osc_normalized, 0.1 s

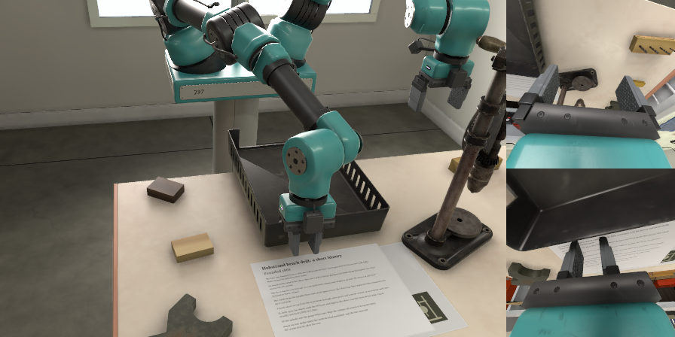R 877 -79 52, 17 -1 -99, 8 100 0, 29. L 674 293 227, 0 0 -100, 0 100 0, 94. Camera 1432 -368 660, -78 25 -58, 26 96 6

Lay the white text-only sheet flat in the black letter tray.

[-0.002, 0.055, -0.017, -0.001, 0.001, 0.045, 0.38, 0.000, 0.001, 0.000, 0.000, 0.000, 0.000, -1.00]
